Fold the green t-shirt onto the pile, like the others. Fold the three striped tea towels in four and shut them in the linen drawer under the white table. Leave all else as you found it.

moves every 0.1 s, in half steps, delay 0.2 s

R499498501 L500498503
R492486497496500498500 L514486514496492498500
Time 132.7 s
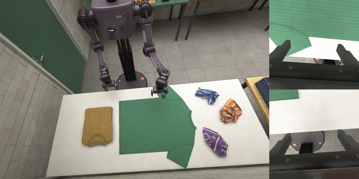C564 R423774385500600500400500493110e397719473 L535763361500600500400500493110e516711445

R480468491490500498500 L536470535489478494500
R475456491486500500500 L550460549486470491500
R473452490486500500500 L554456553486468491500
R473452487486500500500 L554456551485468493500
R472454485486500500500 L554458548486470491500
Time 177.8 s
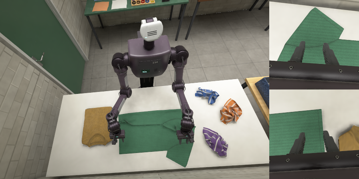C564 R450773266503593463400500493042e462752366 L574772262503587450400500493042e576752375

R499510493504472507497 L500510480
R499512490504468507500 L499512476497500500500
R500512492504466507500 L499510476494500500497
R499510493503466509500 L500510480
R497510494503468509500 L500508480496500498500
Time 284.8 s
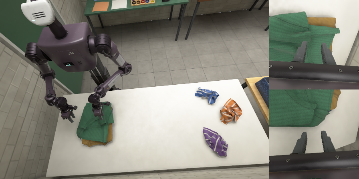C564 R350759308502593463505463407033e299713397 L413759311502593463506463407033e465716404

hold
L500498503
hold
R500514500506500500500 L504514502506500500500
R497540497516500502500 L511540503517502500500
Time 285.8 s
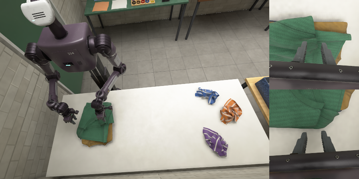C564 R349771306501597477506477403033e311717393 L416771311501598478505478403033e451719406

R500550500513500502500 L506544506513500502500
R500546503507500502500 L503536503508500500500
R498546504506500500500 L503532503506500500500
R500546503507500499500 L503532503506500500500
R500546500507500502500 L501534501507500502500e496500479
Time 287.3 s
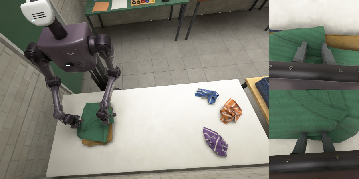C564 R349796306500600500506500400033e314717380 L419792312500600500505500400033e441720398

hold
hold
R501500501 L500500503
R501502501 L500502503
hold
R500502503 L501502501
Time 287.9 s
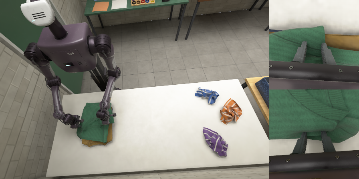C564 R349796306500600500506500400033e314717380 L419792312500600500505500400033e441720398

R500504503 L501502501
hold
R500502503 L500502503
R500504503
L501502501
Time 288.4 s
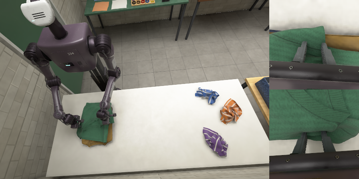C564 R349797306500600500506500400033e314717380 L419793312500600500505500400033e441720398

L501502501
hold
R500502500 L500502503
hold
hold
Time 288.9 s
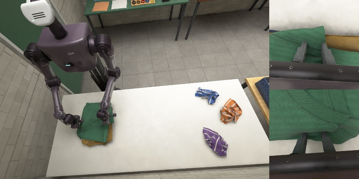C564 R349798306500600500506500400033e314717380 L419793312500600500505500400033e441720398

L501502501
R500500503
hold
R501500501
hold
R501500501
L500502503
R506480500
R513448496
R527446491501502499500
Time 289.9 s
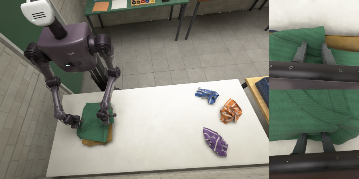C564 R349798306500600500506500400033e314717379 L419793312500600500505500400033e441720398

R546472487
R544502488500500500500
R521522496
R503524500
R497512503 L500502503
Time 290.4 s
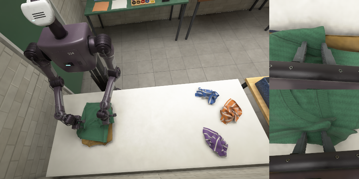C564 R358791303500600500505500400033e321718377 L419793312500600500505500400033e441720398

hold
hold
hold
hold
hold
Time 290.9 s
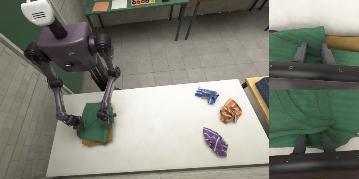C564 R358793303501600500505500400033e320717376 L419793312500600500505500400033e441719398

R499502501 L500504503
hold
R500502503
hold
hold
hold
hold
L501504501
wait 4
R497488503
R496478507500498503500
R495484515
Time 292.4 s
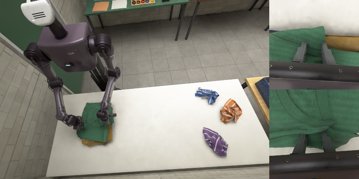C564 R358793303500600500505500400033e320717376 L419794312500600500505500400033e441720398

R497498523
R498512516
R500520506
R500514500
hold
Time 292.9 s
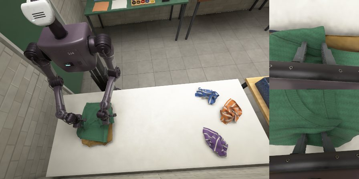C564 R357792306499600500506500400033e319718379 L419794312500600500505500400033e441720398

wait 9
R500502503500500500492 L500504503500500500492
hold
hold
hold
hold
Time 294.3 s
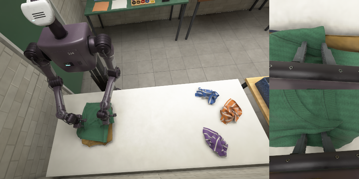C564 R357793306499600500506500400029e319718379 L419794312500600500505500400033e441720398

hold
R499502501499500499492 L501504501500500500492
hold
R500504503500500500492 L500504503499500499492
hold
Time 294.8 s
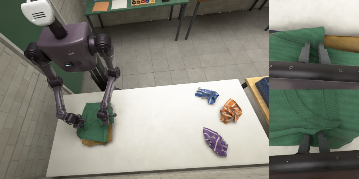C564 R357793306500600500506500400018e318718379 L419794312499600501505501400018e441720398

hold
hold
R499502501500500500496 L501504501500500500496
hold
R500502503500500500497 L500504503500500500497
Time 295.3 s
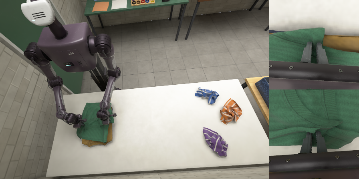C564 R357793306500600500506500400010e318718379 L419794312500600500505500400011e441720398

hold
hold
hold
R496484510494502500500 L501486507494500500500
R494464517489502500500 L504466513489500500500
R492454521486500500500 L505456517487498498500
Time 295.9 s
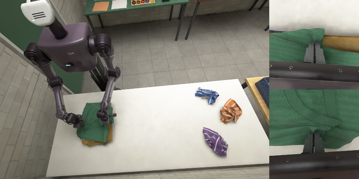C564 R357793306500600499506499400002e318718379 L419793312500600499505499400002e441720398

R492452521486500500500 L507452516486498500500
R491448522483500500500 L512446519482500498500
R488442525479500498500 L519442523479500498500
R488440528476500498500 L522440526476500498500
R487440529476500498500 L522438526475500499500
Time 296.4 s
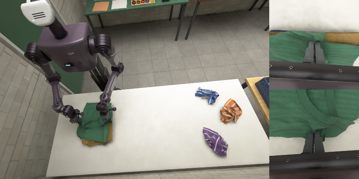C564 R355781311500599486505486401002e311717391 L421782316501599487506487401002e448719409

R488438528476500498500 L522438526476500498500
R488442525479500498500 L521442524479500498500
R494466517487500498500 L512466516486500500500
R500490506 L503490506
hold
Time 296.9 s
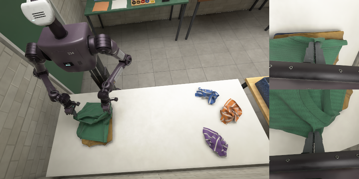C564 R351763319502593464505464407002e287707398 L427764323502593464505464407002e465712423

L501500499
R499498501499500501500
R498498504
hold
hold
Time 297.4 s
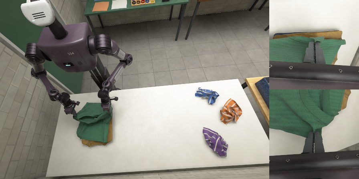C564 R351763319502593463505463407002e284705397 L427763323502593463505463407002e467711424

hold
hold
hold
hold
hold
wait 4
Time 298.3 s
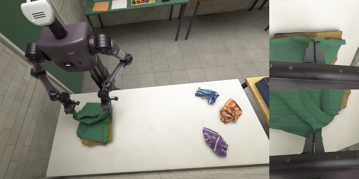C564 R351763319502593463505463407002e284705397 L427763323502593463505463407002e467711424

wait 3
R499462484486500500500 L505462485486500500500
R498426469473500498500 L508426468473500498500e570478472
R498416463470500498500 L508414465470500498500e584470455
R499418462469500499500 L508416465470500498500e582464449
R497414462469500499500 L509414463469500499500e578458439
R494416465470500498500 L509416463470500498500e571454432
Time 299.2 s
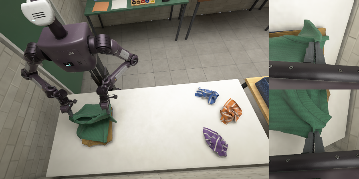C564 R351751313502586449504449414002e274696389 L428751317503586449505449414002e479707418

R498422463475500499500e478448457 L506422463475500497500e546468442
R497428456479500501500 L505430459479500498500e519486457
R499432459482500498500 L502432459480500500500e509496466
R501430458479500498500 L504430458480500500500e503498469
R502432459480500500500 L504432458482500498500e501500469
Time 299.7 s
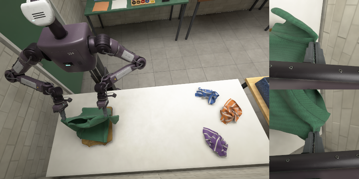C564 R350727300503569428504428431002e265680375 L430727305504569428504428431002e494697403

R500430453480500500500 L504434458482500498500e498500472
R501434458482500498500 L504432458480500500500e493502473
R501428458482500498500 L504430458480500500500e492504474
R502428459482500498500 L505428459482500498500e489508471
R502426459480500500500 L504426460482500498500e485512470
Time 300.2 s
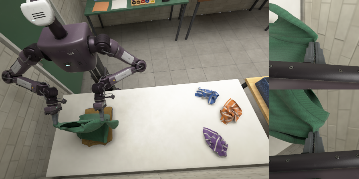C564 R350708288504555417503416445002e265677370 L431708292504555417503417445002e494697394

R502422456480500500500 L502426459480500500500e481512468
R502424456482500498500 L502424456480500500500e478512468
R501424458482500498500 L502424459482500498500e478512466
R501426463483500500500e517510478 L501428463483500500500e479510467
R500454480489500500500 L502456479489500500500
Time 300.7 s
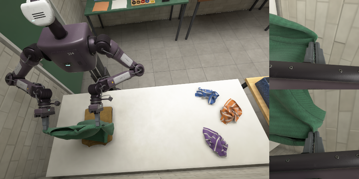C564 R351688275504540408502408460002e269681366 L432688280505540409502408460002e490699386

R500482494 L502484496
hold
hold
hold
hold
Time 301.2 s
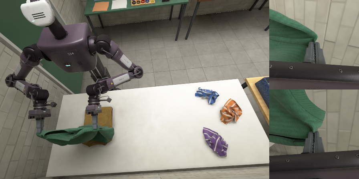C564 R351680271504534406502406466002e270682363 L432680275505534406502406466002e488700382

L500500503
hold
L500498506
hold
hold
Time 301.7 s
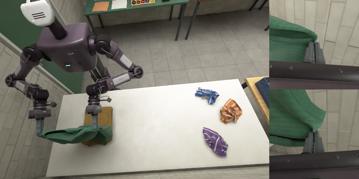C564 R351680271504534406502406466002e270682363 L432680275505534406502406466002e488700382

hold
hold
hold
hold
hold
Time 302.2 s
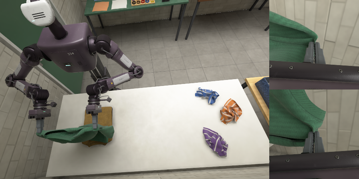C564 R351680271504534406502406466002e270682363 L432680276505534406502406466002e488700382

hold
hold
hold
L500498503
hold
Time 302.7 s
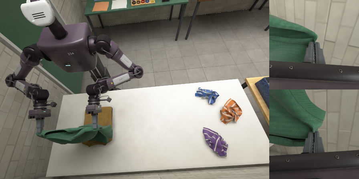C564 R351680271504534406502406466002e270682363 L432680276505534406502406466002e488700382

hold
hold
hold
hold
hold
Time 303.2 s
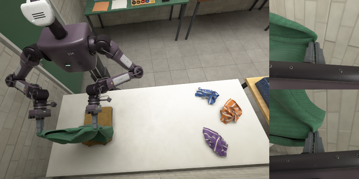C564 R351680271504534406502406466002e270682363 L432680275505534406502406466002e488700382

hold
hold
hold
hold
hold
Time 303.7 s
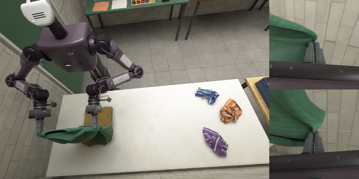C564 R351680271504534406502406466002e270682363 L432680275505534406502406466002e488700382

hold
hold
hold
hold
hold
hold
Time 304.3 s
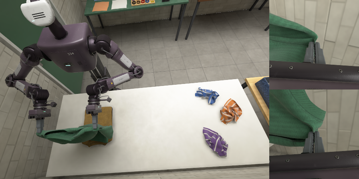C564 R351680271504534406502406466002e270682363 L432680275505534406502406466002e488700382

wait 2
B500502500
B499507500
B498513500
B497520500
B496527500
B495533499
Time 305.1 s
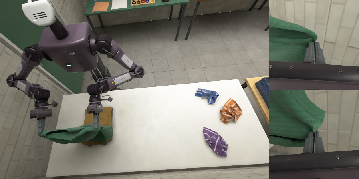C564 R354680271504534406502406466002e273682364 L435680276505535406502406466002e491700382

B494538499
B493543499
B492548500
B492552500
B492556499
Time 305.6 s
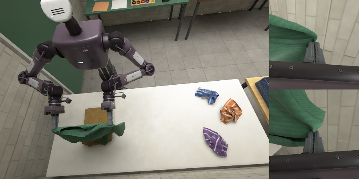C564 R375680276504534406502406466002e292682368 L456680281505535406502406466002e510700386

B491559499
B491561499
B491563499
B490564499
B490564499
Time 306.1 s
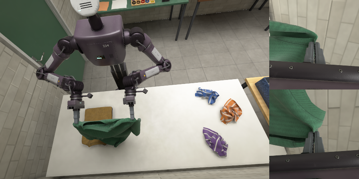C564 R403680283504534406502406466002e323682376 L485680287505535406502406466002e541700393

B490563499
B491562499
B491561500
B491558500
B491555499
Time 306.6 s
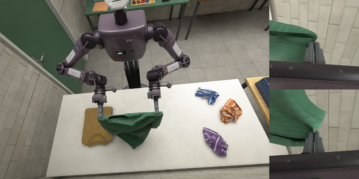C564 R442680292503534406502406466002e358682384 L523680295504534406502406466002e577700400

B492552499
B493547499
B494542499
B495537500
B495532500
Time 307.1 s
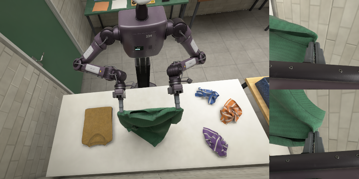C564 R471680298503534406502406466002e388682390 L552680302504534406502406466002e606700406

B496525499
B497519499
B498512500
B499506500
hold
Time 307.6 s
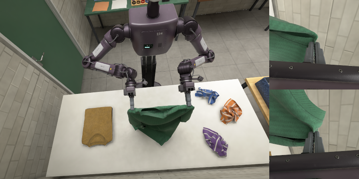C564 R484680301503534406502406466002e404682394 L566680304504534406502406466002e622700409

hold
hold
hold
hold
hold
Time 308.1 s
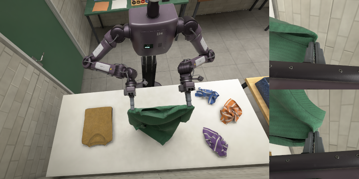C564 R485680301503534406501406466002e406682394 L566680304504535406501406466002e624700410

hold
hold
hold
R505480473497500500500 L502480473496500498500
R508460445493500498500 L508460445492500500500
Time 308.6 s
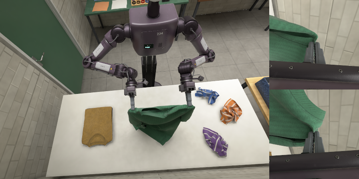C564 R485680301503534406501406466002e406682394 L566680305504534406501406466002e624700410

R510454432492500500500 L511454434493500501500
R510452432492498500500 L511456434492500500500
R511452437492498500500 L508454437492500500500
R511452439492498500500 L510452441492500500500e463494447
R508450439492500500500 L510450441490500498500
